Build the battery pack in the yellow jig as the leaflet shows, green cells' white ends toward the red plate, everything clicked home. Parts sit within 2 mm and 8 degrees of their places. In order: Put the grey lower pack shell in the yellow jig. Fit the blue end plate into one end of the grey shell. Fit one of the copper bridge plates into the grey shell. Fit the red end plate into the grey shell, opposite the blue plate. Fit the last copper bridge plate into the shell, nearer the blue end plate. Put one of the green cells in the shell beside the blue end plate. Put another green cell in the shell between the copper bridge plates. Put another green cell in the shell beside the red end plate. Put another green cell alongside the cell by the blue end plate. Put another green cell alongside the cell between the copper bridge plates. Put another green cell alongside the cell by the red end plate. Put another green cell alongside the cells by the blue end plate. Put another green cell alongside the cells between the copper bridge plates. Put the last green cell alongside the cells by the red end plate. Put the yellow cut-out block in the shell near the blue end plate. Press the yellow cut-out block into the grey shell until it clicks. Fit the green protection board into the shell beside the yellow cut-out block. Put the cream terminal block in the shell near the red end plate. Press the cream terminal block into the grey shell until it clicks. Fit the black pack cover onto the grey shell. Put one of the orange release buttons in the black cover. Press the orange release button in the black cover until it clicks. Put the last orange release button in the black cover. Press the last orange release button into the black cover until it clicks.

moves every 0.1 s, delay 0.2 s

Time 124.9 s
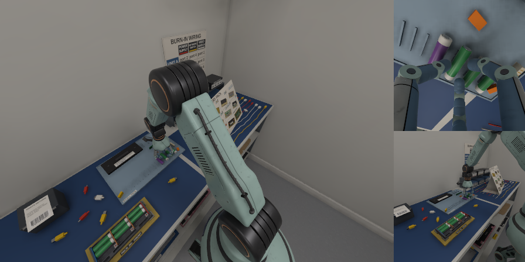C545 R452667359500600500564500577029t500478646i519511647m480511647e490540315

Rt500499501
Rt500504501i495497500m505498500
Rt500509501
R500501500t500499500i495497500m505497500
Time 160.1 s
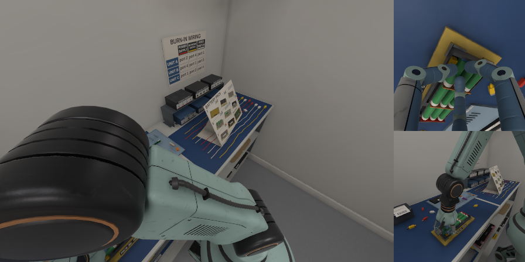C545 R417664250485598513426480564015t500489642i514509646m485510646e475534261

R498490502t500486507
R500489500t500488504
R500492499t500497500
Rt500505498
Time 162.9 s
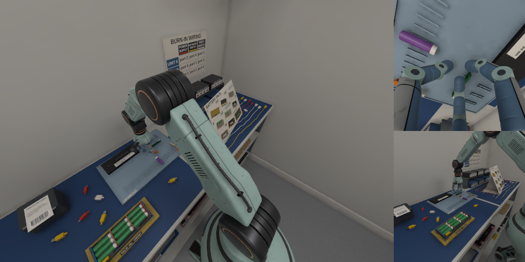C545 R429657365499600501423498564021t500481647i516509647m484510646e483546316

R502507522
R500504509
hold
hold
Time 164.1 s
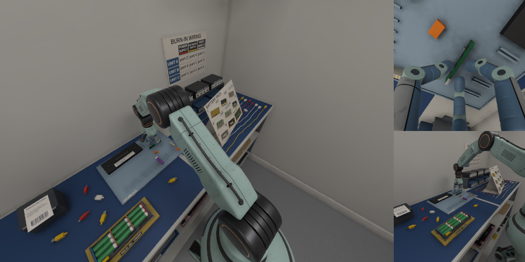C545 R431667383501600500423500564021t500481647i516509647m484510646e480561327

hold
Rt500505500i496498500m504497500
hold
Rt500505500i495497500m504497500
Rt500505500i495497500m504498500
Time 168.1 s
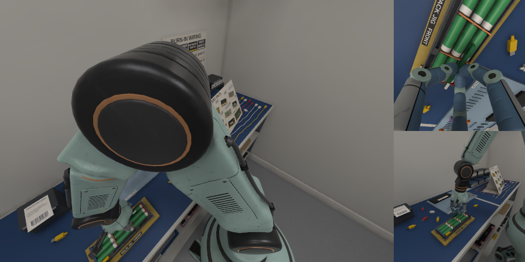C545 R432655273488599510426484565001t500489646i506505646m494505645e491524273

R499514492
R500509499
hold
hold
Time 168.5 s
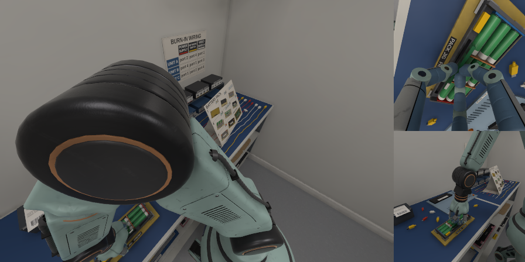C545 R432661261488599510426484565001t500489646i506505646m494505645e486527268

hold
R499503500
R499506501500500501500
R499506501
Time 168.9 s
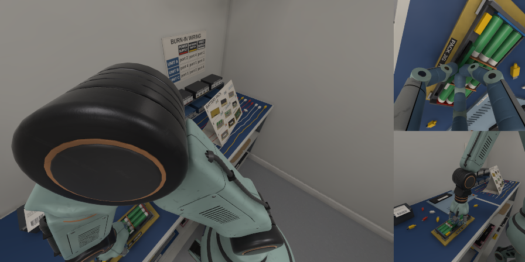C545 R432661261488599510426484565001t500489646i506505646m494505645e486527268

R500505500
R501503500
R502501501
R501502501501500499500
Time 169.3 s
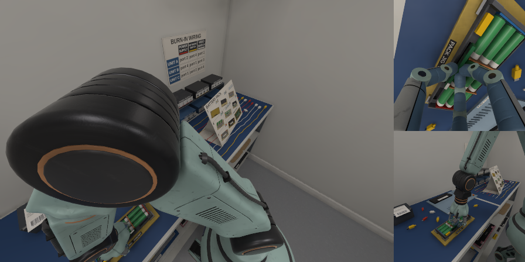C545 R432664262487599510426483565001t500489646i506505646m494505645e484528268

R500502500502500498500
R499501500
hold
hold
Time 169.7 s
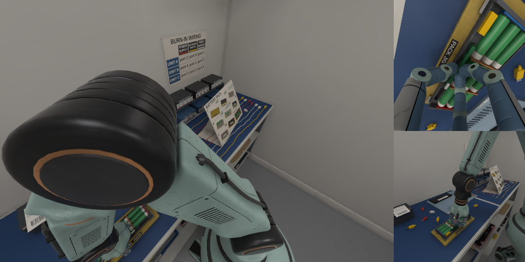C545 R433664262488599511426484565001t500489646i506505646m494505645e483529268

R500498501500500498500
R499496501498500496500
R498495502495500493500
R497496503493500490500
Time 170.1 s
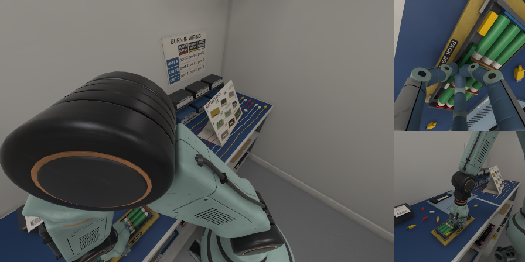C545 R432664262490599512426484565001t500489646i505505646m494505645e483529268

R497497503493500490500
R497498502494500492500
R498498500496500496500
hold
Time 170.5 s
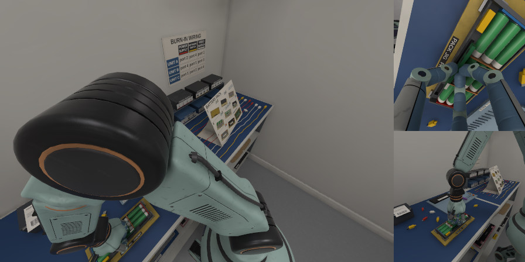C545 R432662263502600503425500566001t500489646i505505646m494505645e481530270

hold
hold
R502502499505501507500
R504503497510501515500
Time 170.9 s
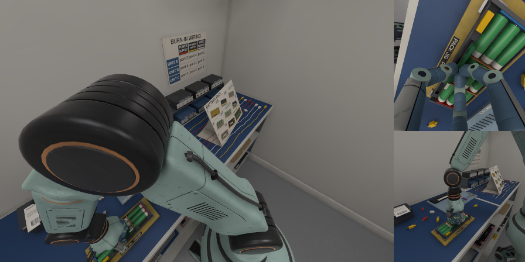C545 R432662262506600499425505566001t500489646i505505646m494505645e480531271

R505503494511500517500
R503503494507500511500
R500504497
R500503501500500501500
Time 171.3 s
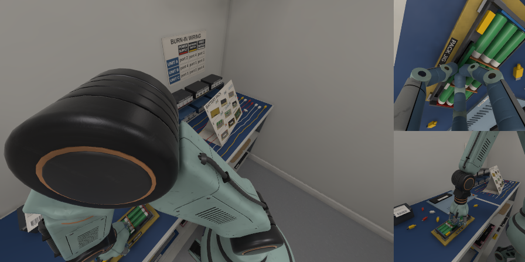C545 R432663262487598512426482565001t500489646i505505646m494505645e483528268

R502501502
R502502502501500499500
R500503501502500498500
R500503500502500498500
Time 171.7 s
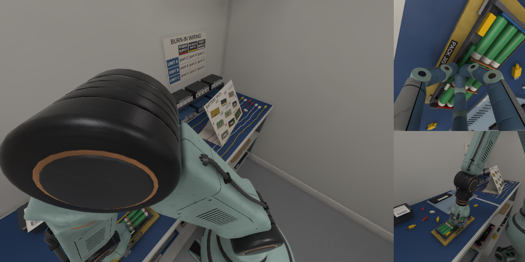C545 R433664262485598513427480565001t500489646i505505646m494505645e484528267

hold
hold
R500498500499500499500
R499496501498500498500
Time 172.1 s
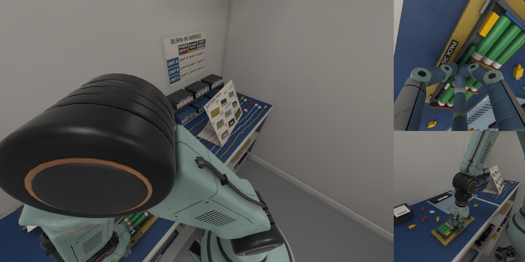C545 R433665262487598515426480565001t500489646i505505646m494505645e483529266

R499496502496500495500
R498497503494501491500
R496498503491501489500
R496499503490500488500
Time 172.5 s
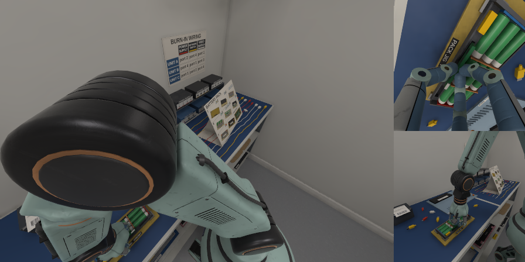C545 R433663262493599511426487566001t500489646i505505646m494505645e483529268

R497499502491500489500
R498499501493500492500
R499499500
R500499500499500499500
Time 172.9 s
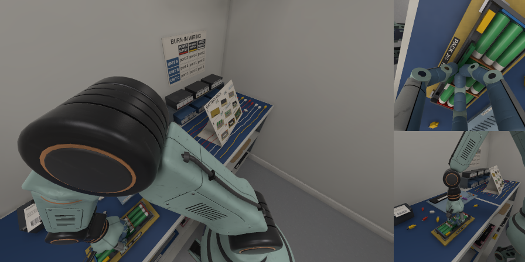C545 R432663262509600497426509566001t500489646i505505646m494505645e479532271

hold
hold
R501501499505500507500
R503502498510500515500
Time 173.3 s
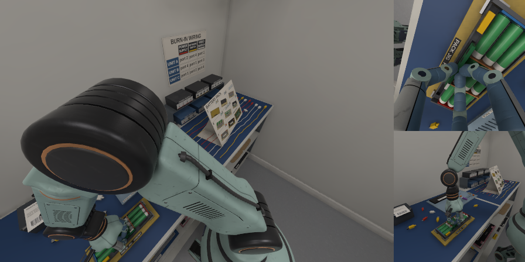C545 R432662262511599495426512566001t500489646i505505646m494505645e478533272

R504501496512500518500
R504501495510499517500
R502502495505499510500
R501503498
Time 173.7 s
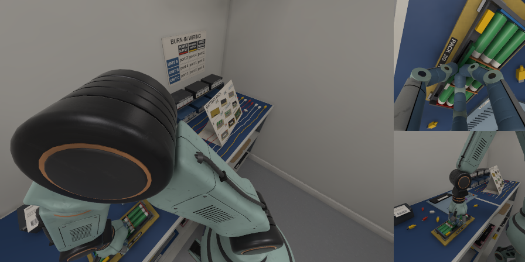C545 R432663262488599511426484565001t500489646i505505646m494505645e484528268

R501503501
R502502502
R501501501502500499500
R500501500503500498500
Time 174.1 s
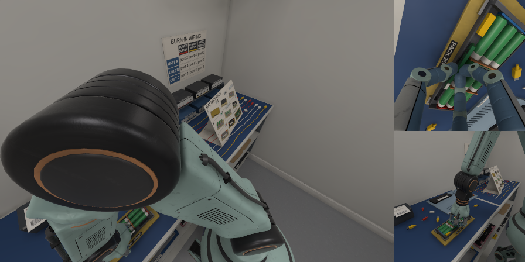C545 R433664262485598512427481565001t500489646i505505646m494505645e484528267

hold
hold
hold
R500498500499500499500
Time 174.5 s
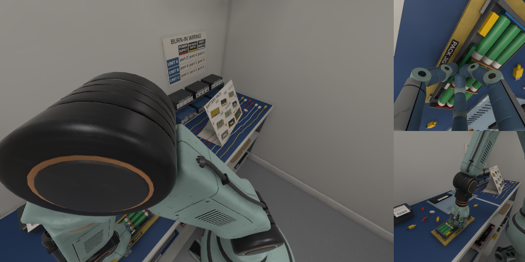C545 R433665262486598514426480565001t500489646i505505646m494505645e483529267

R499496500498500498500
R498496501497500495500
R498497503495500492500
R497498503492500489500
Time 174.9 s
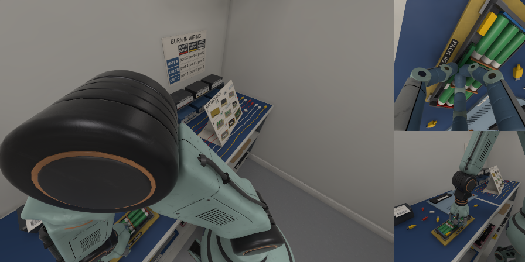C545 R433663262489599512426483565001t500489646i505505646m494505645e484528267

R496498503491500488500
R497498502492500489500
R498499501494500492500
R499500500
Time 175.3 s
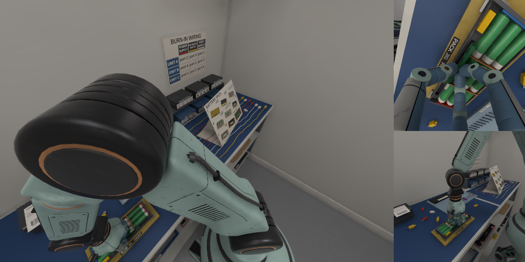C545 R432662262505600501425503566001t500489646i505505646m494505645e481530270

hold
hold
R501500500502500503500
R502500499504500506500
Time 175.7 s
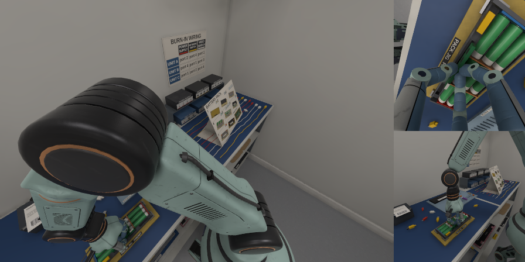C545 R432662262510599497425509565001t500489646i505505646m494505645e478532272

R502500497506500510500
R503501497507501513500
R503501496507501513500
R502501496505500510500
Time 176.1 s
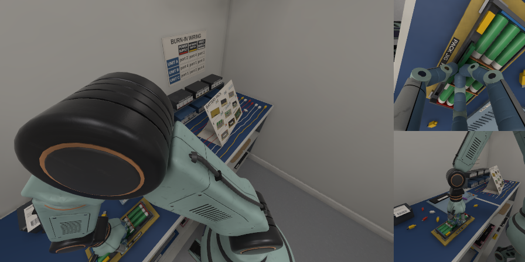C545 R432662262499600504425496566001t500489646i505505646m494505645e481530270

R501500498503500507500
R501500499502500504500
hold
hold
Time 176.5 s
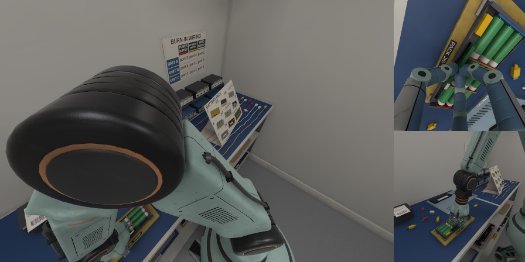C545 R432663261485598511427481566001t500489646i505505646m494505645e485528268

hold
hold
hold
R500500501
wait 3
R500501500
R500503501
R500503501
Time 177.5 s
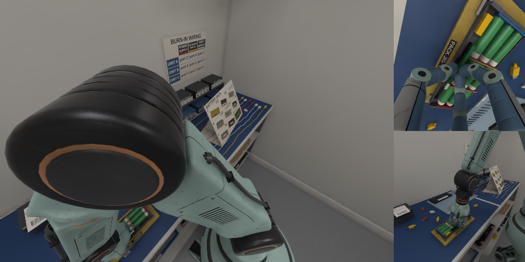C545 R433663261484598512427481565001t500489646i505505646m494505645e485527268

R500503500
R502502500
R502501501
R501501501502500500500
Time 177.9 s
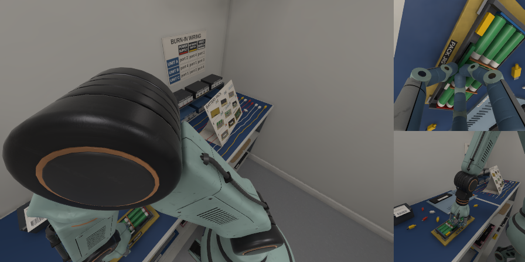C545 R433664262484598512427481565001t500489646i505505646m494505645e484528267

R500502500503500499500
hold
hold
hold
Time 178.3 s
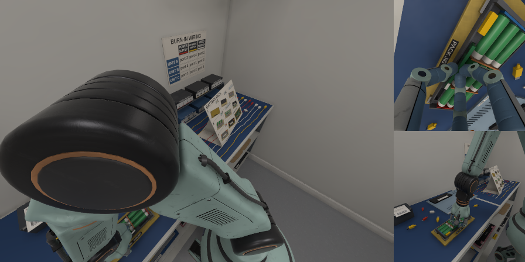C545 R433665262485598514427479565001t500489646i506505646m494505645e484528267

hold
R500499500500500499500t500506497i493495495m506496496
R500498500t500499500i499500500m501500500
R499498501t500498500i502501500m498501500
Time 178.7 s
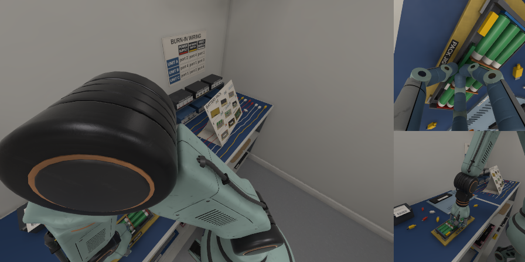C545 R433665262485598514427480565001t500489646i506505646m494505645e483529267

R498498502t500496500i504502500m496502500
R497498503t500494500i508504500m494503500
R497499503t500494500i507503500m494503501
R498498501t500498500i506502500m495502501
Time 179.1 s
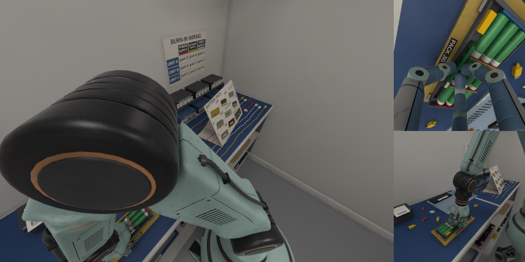C545 R432664262486598514426480565008t500485647i508507646m491507646e484528267

R500497499
R501497499m498500500
hold
Rm499500500
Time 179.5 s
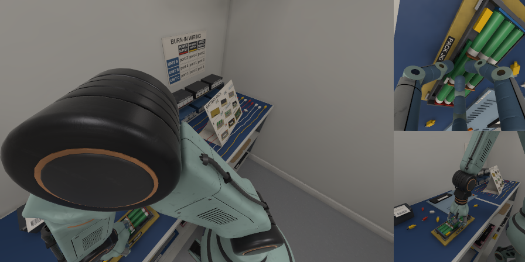C545 R432663263486598514427480565019t500482647i515509646m486509647e484528267

hold
R500499500t500498500i502501500m498501500
R500493501
R500487504
R504485517499502500500
R508485532499506501500
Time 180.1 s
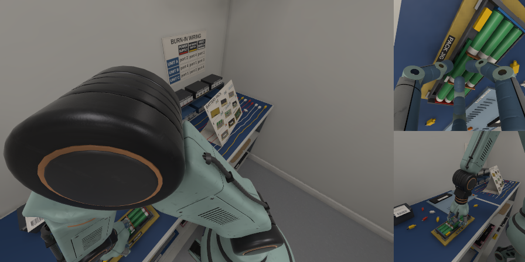C545 R432661263486598514427480565023t500480647i517510646m484510646e487526268

R511487548497513501500
R514491558496520500500
R515494563495524500500
R515496564495524500500
